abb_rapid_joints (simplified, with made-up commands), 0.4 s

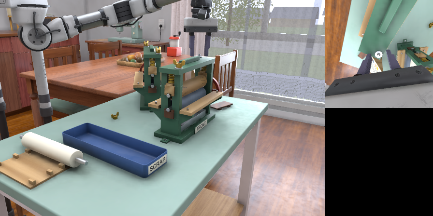R joints -47 103 81 70 -99 -103 42, 838 113 1094, 1 0 -100, -92 -39 -1, 43. Torso joints 663. Base. Camera 965 -887 1229, -24 91 -33, 97 26 1
MoveAbsJ [-46.6,103.3,81.0,69.5,-99.4,-102.6,42.1], v10, fine, tool0;
g_MoveTo 42.5;
Set_torso [662.8];
Set_base [0.0,0.0,0.0];

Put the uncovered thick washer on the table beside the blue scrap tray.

MoveAbsJ [-46.7,102.6,81.2,70.0,-98.9,-102.1,42.0], v20, fine, tool0;
g_MoveTo 35.5;
